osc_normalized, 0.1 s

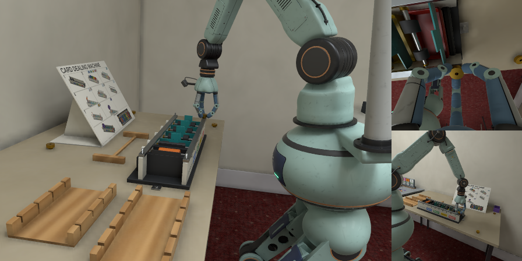R 312 -310 102, 0 0 -100, -60 -80 0, 21, tips 0 -18 146, 16 10 146, -17 8 146. Base. Camera 222 853 368, 10 -96 -28, -99 -12 7

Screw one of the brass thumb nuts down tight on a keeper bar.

[0.000, 0.000, 0.000, 0.000, -0.001, -0.314, 0.91, 0.000, 0.000, 0.000, 0.000, 0.000, 0.000, 0.000, 0.000, 0.000, 0.000, 0.000, 0.000]
